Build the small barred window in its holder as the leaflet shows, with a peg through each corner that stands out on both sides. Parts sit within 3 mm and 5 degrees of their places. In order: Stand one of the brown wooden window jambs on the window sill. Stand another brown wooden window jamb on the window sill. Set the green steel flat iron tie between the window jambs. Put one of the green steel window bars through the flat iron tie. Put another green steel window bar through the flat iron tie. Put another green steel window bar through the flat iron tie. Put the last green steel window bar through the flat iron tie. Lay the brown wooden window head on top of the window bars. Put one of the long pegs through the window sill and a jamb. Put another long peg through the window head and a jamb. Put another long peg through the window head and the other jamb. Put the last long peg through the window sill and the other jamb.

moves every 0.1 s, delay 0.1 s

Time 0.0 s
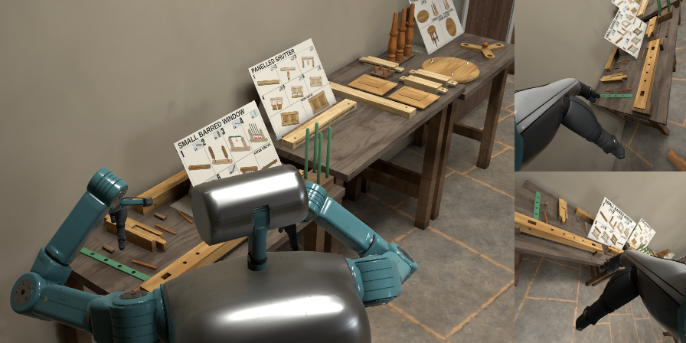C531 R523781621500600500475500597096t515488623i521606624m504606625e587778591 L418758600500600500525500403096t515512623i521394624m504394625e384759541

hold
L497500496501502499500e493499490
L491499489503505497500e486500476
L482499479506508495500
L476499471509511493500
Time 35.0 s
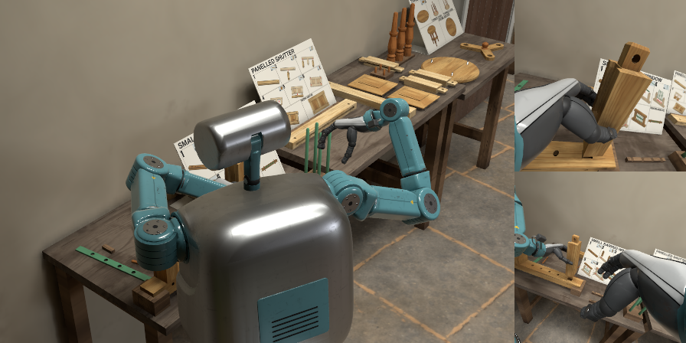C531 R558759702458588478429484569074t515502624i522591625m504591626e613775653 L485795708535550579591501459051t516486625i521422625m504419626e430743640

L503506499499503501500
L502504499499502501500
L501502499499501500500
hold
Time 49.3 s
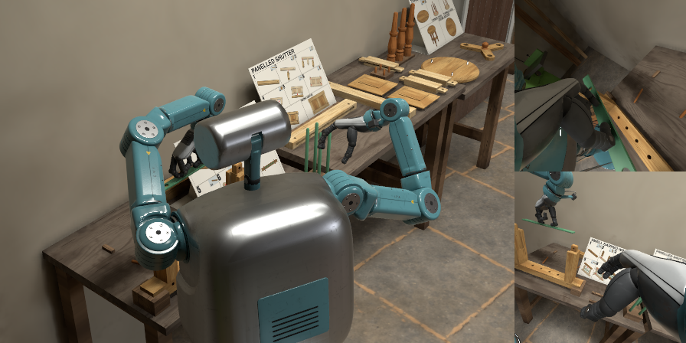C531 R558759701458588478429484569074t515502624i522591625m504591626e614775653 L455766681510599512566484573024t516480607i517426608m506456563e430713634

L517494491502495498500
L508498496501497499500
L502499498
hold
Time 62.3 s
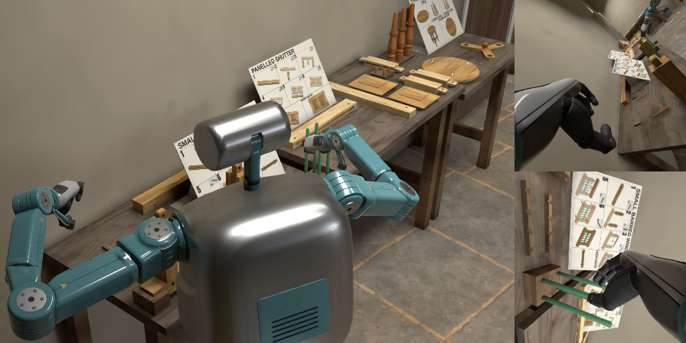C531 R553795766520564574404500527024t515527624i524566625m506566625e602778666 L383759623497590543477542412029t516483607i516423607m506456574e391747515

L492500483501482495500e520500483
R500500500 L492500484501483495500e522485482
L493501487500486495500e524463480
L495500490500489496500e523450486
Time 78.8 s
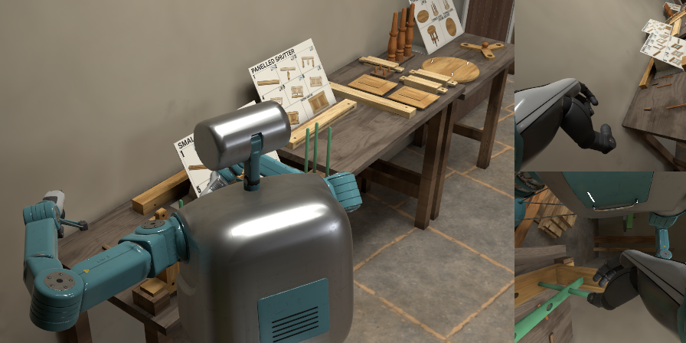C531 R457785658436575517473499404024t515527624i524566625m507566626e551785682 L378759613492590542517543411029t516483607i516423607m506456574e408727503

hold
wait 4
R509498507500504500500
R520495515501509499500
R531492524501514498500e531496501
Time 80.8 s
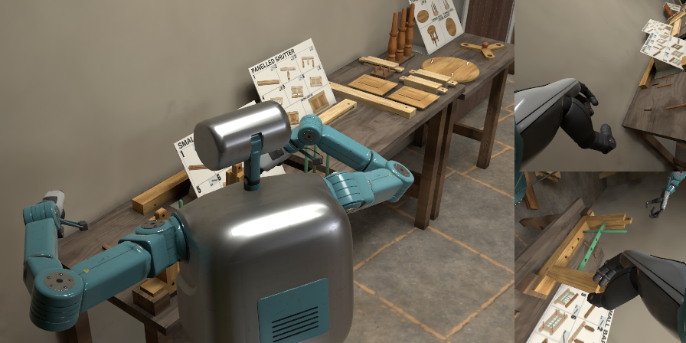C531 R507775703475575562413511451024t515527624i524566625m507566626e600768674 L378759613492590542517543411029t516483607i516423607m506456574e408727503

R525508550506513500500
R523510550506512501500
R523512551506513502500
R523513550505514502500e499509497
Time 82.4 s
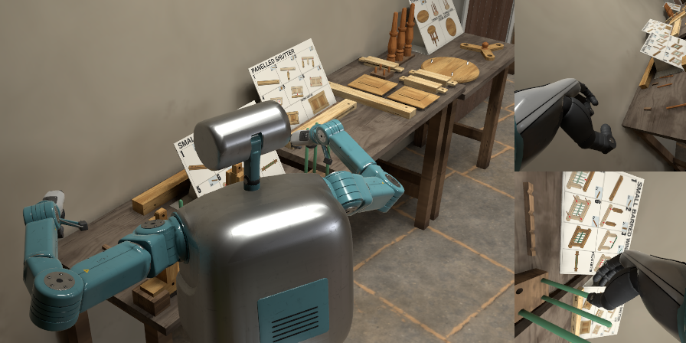C531 R542794774520564574404500526024t515527624i524566625m507566626e592777675 L378759613492590542517543411029t516483607i516423607m506456574e408727503

hold
hold
hold
hold
R502507508
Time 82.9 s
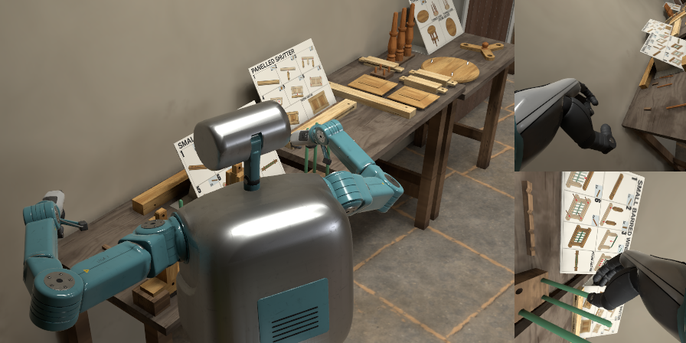C531 R542794774521564574404500527024t515527624i524566625m507566626e592777675 L378759613492590542517543411029t516483607i516423607m506456574e408727503

R504514516500499500500
R505517519
R504516518
R504513514
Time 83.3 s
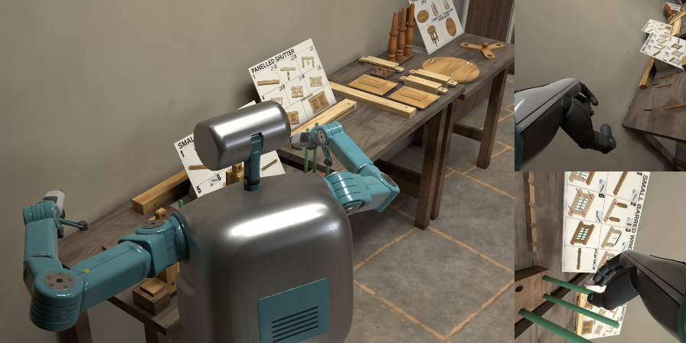C531 R543799779520564574404500526024t515527624i524566625m507566626e589778677 L378759613492590542517543411029t516483607i516423607m506456574e408727503

R503510511
R502505506
hold
R500500500
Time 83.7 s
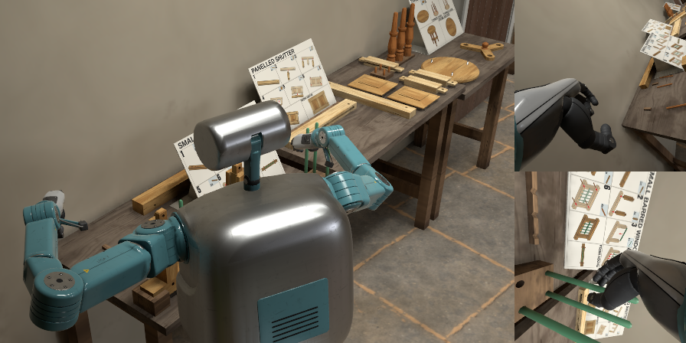C531 R544803784520564574403500526024t515527624i524566625m507566626e585778679 L378759613492590542517543411029t516483607i516423607m506456574e408727503

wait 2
Rt500505500i500495500m500494500
hold
Rt500505500i500495500m500494500
Rt500504500i500495500m500494500
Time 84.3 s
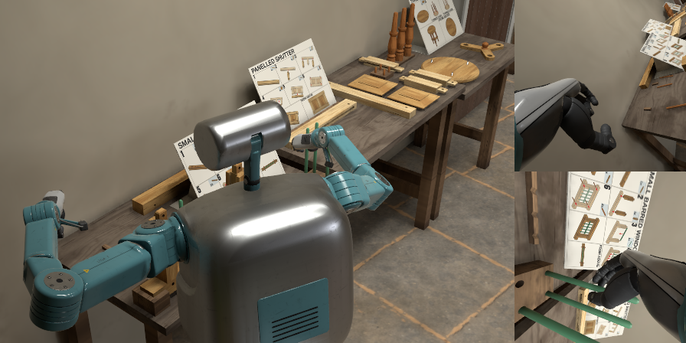C531 R544803784520564574404500526017t516530624i524563625m507562626e585778679 L378759613492590542517543411029t516483607i516423607m506456574e408727503

Rt500504500i500495500m500494500
Rt499504500i500494500m500494500
Rt499500500i500494500m500499499
Ri500494500
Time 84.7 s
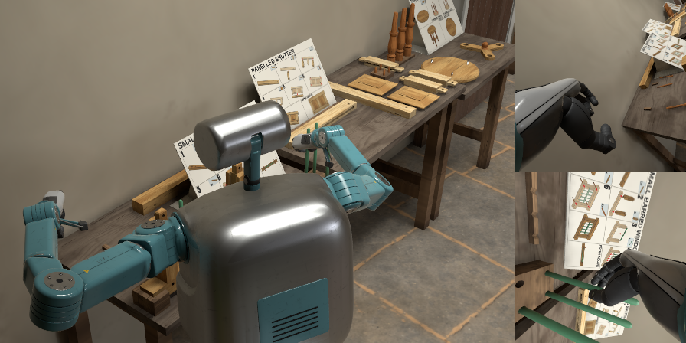C531 R544803784520564574404500526008t515534625i524557626m507556626e585778679 L378759613492590542517543411029t516483607i516423607m506456574e408727503

Rt500505498i499498499m500496498
Rt501511497i499498498m499494498
Rt501512497
hold
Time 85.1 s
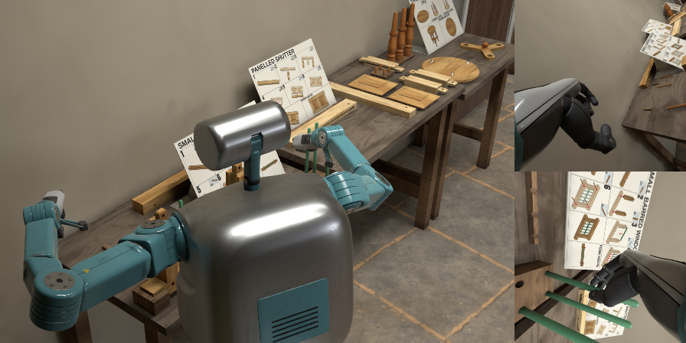C531 R544803784520564574404500526007t515533624i524554626m507555625e585778679 L378759613492590542517543411029t516483607i516423607m506456574e408727503

Ri499497499m500494498
hold
hold
R500489500
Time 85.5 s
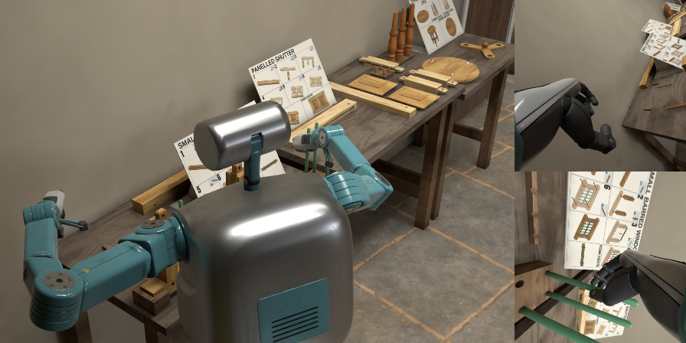C531 R544803784520564574404500526005t515535624i524554625m507556626e585778679 L378759613492590542517543411029t516483607i516423607m506456574e408727503

R500478500
R499470500
R498469497500499500500
R493467490499496500500m499492496
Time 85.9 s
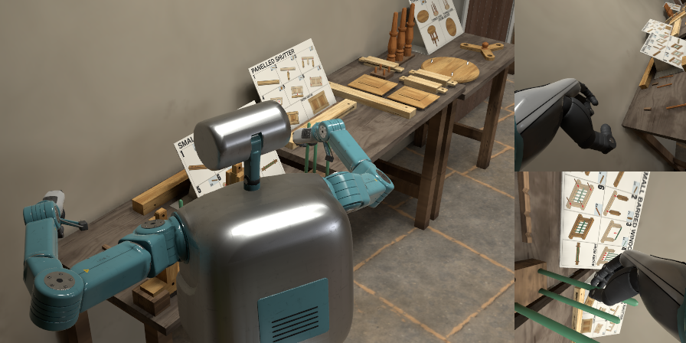C531 R544796784520564574403500526005t516535624i524554625m507556627e586775680 L378759613492590542517543411029t516483607i516423607m506456574e408727503

R487465481498492500500t500511496i499496498
R480466471496488500500t499512496
R476467464495485500500m499492496
R473468460495484500500i499497499
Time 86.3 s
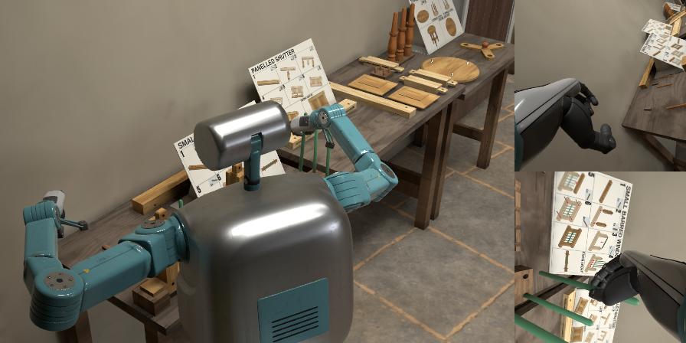C531 R539782777513566574401501516004t517536624i524554624m506556626e589771680 L378759613492590542517543411029t516483607i516423607m506456574e408727503

R473469460495484500500
R473470459494484500500
R473471458494483500500
R474474456495482499500
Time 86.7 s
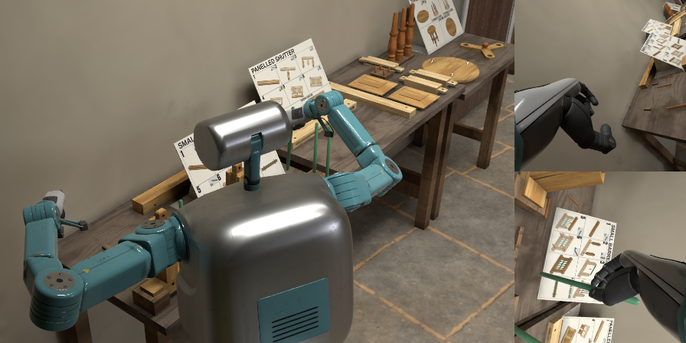C531 R528770760497571570400501494004t516536624i523554625m506555626e591767681 L378759613492590542517543411029t516483607i516423607m506456574e408727503

R475477454495482499500
R476481452495481498500
R476484450496480498500
R477489449496480497500
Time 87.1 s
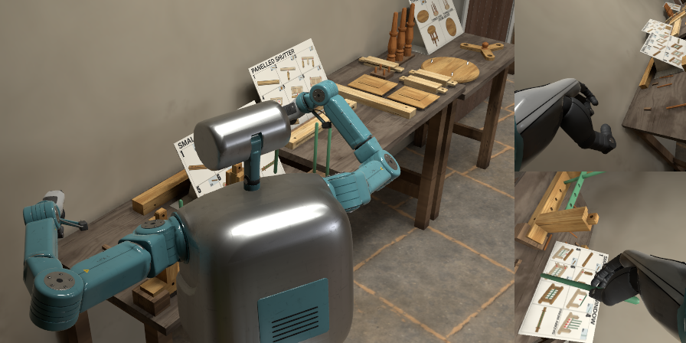C531 R517760741481576562405502469004t516536624i523553624m506555626e589763683 L378759613492590542517543411029t516483607i516423607m506456574e408727503

R477491449497480497500t497511496
R476494449497480497500
R473495450498480498500
R469497452499480500500
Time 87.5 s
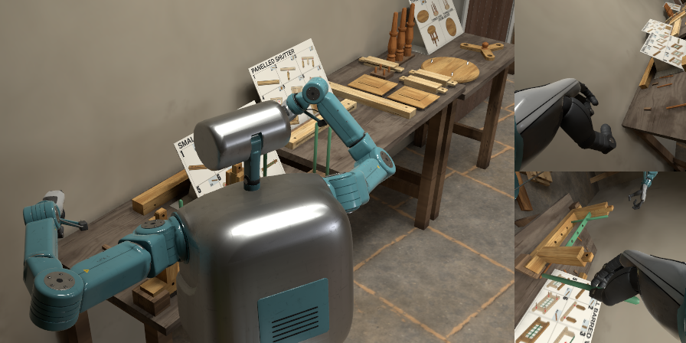C531 R507757720469579552418505444003t516536624i523553624m506556626e586763685 L378759613492590542517543411029t516483607i516423607m506456574e408727503

R466498454499481502500
R463500457499482503500
R461501459500483504500i500499500m500491496
R459502462501483505500
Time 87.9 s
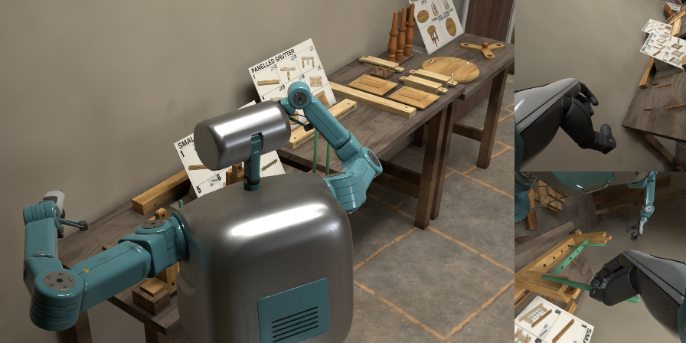C531 R493756700455579542436504424003t516536624i523553624m506556626e576765688 L378759613491590542517543411029t516483607i516423607m506456574e408727503

R457502464501484506500
R456503465501484506500
R457503466501484507500
R461503469501486506500
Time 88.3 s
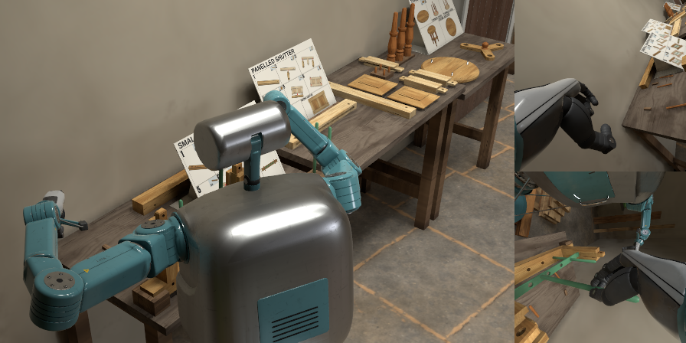C531 R475757684441575531455501411003t516536624i523553625m507556626e561768690 L378759613491590542517543411029t516483607i516423607m506456574e408727503

R467502473501488505500
R476501480501491504500t496511496
R484501487501494503500
R492500494
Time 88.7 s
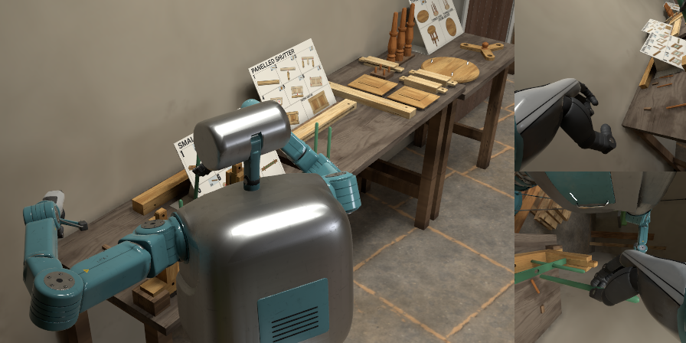C531 R461758672431570520471500404003t516536624i523553625m507556626e548771689 L378759613491590542517543411029t516483607i516423607m506456574e408727503

R498500498
hold
hold
hold
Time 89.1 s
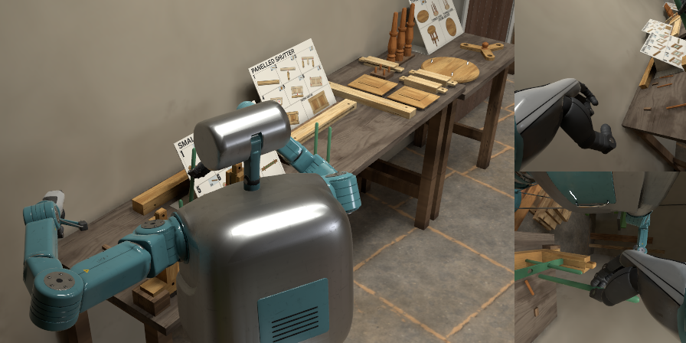C531 R459758671430569519473500404003t515536624i523553625m507556627e547771689 L378759613492590542517543411029t516483607i516423607m506456574e408727503

hold
hold
hold
hold
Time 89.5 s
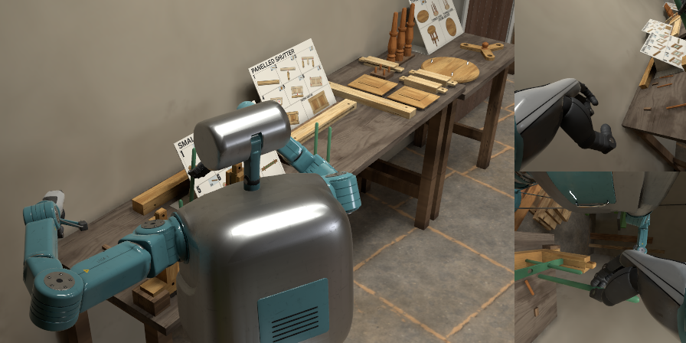C531 R459758671430569519473500404003t515536624i523553625m507556627e547771689 L378759613492590542517543411029t516483607i516423607m506456574e408727503

hold
hold
R505502500
R509504499
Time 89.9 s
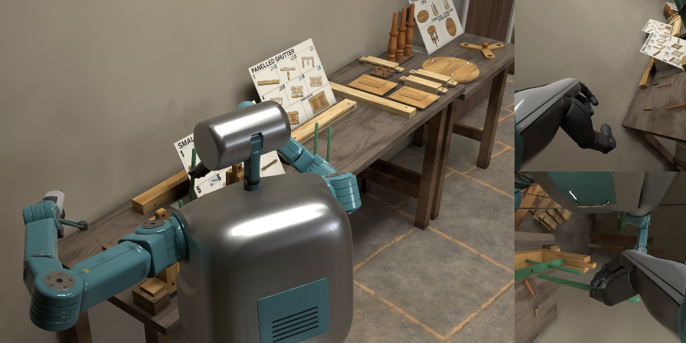C531 R459758671430569519473500404003t515536624i523553625m507556627e547771689 L378759613492590542517543411029t516483607i516423607m506456574e408727503

R511505499m499490495
R509504500
R505502500
R502500500
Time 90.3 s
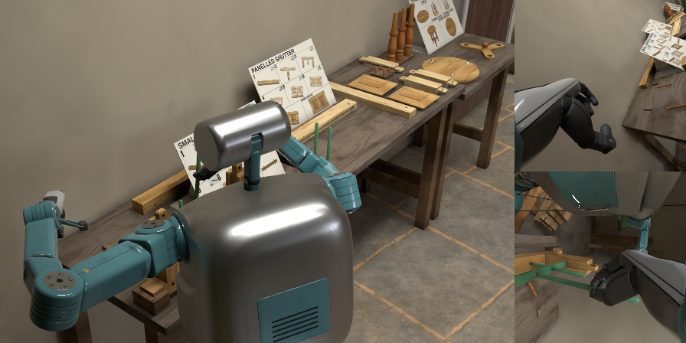C531 R462760671430569519473500404003t515536624i523553625m506556627e550773689 L378759613492590542517543411029t516483607i516423607m506456574e408727503

hold
hold
hold
hold
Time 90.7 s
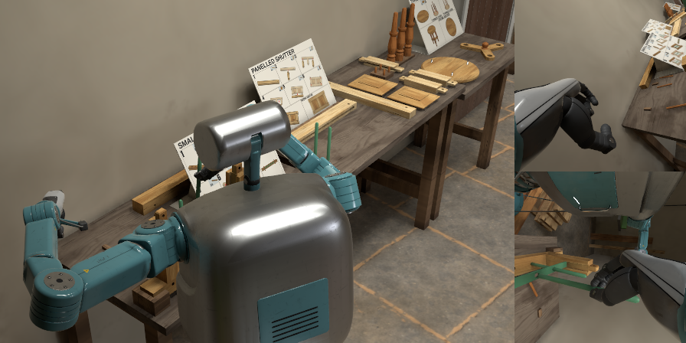C531 R463760671430569519473500404003t515536624i523553625m506556627e551773688 L378759613492590542517543411029t516483607i516423607m506456574e408727503

Ri501500500m499489494
hold
hold
R501504499
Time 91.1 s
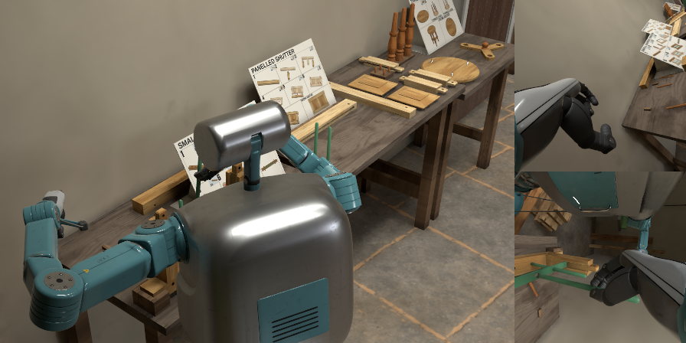C531 R463760671430569519473500404003t515536624i524553625m506556626e551773689 L378759613492590542517543411029t516483607i516423607m506456574e408727503

R501507498
R501509499
R501508500
R500507500
